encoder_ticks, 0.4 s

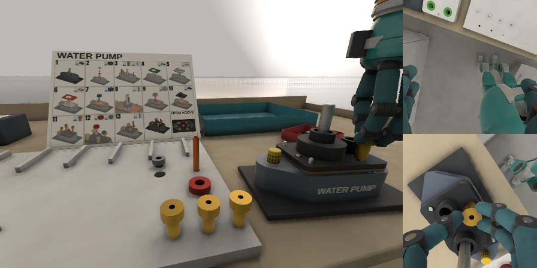R joints 44 117 -35 135 108 -73 -89, 283 -372 114, -1 0 -100, -63 78 1, 14, tips 0 -16 145, 12 15 146, -12 16 145. L joints 138 85 -83 101 -51 114 -37, 344 275 398, 0 0 -100, 0 -100 0, 126, tips 0 75 145, 12 -74 147, -12 -74 147. Torso joints 473. Base. Head -29 18. Camera 190 -45 189, 83 -45 -31, -48 -88 0
2553,3374,1649,3585,3281,1214,1036,14,0,-16,145,12,15,146,-12,16,145,3616,3010,1108,3193,1468,3349,1628,126,0,75,145,12,-74,147,-12,-74,147,473,0,0,2048,1723,2256

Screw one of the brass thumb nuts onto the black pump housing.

2578,3371,1625,3588,3275,1210,1560,0,0,-2,139,12,3,141,-12,4,141,3615,3010,1107,3192,1468,3348,1627,126,0,75,145,12,-74,147,-12,-74,147,474,0,0,2048,1725,2255
